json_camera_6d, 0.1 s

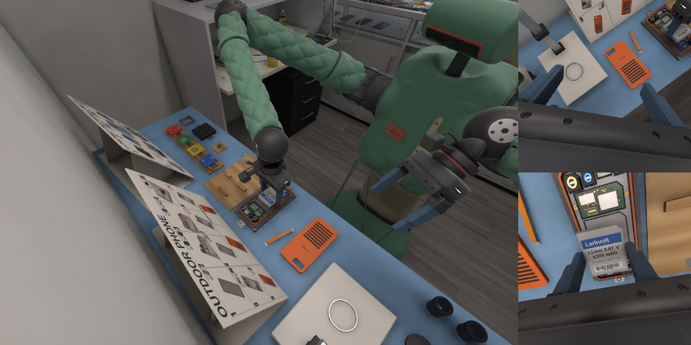R 39 66 743, 4 66 75, -67 -54 51, 58. L 267 69 479, -62 64 45, 7 -53 85, 110. Base. Camera 1483, -4 -66 -75
{"right": {"position": [0.039, 0.066, 0.743], "rotation": [-0.743, 0.524, -0.417, -0.668, -0.543, 0.509], "gripper": 0.058}, "left": {"position": [0.267, 0.069, 0.479], "rotation": [-0.778, -0.559, -0.286, 0.066, -0.526, 0.848], "gripper": 0.110}, "base": [0.000, 0.000, 0.000]}

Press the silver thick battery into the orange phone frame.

{"right": {"position": [0.030, 0.068, 0.749], "rotation": [-0.740, 0.526, -0.419, -0.672, -0.544, 0.503], "gripper": 0.055}, "left": {"position": [0.267, 0.069, 0.479], "rotation": [-0.779, -0.559, -0.285, 0.067, -0.526, 0.848], "gripper": 0.110}, "base": [0.000, 0.000, 0.000]}
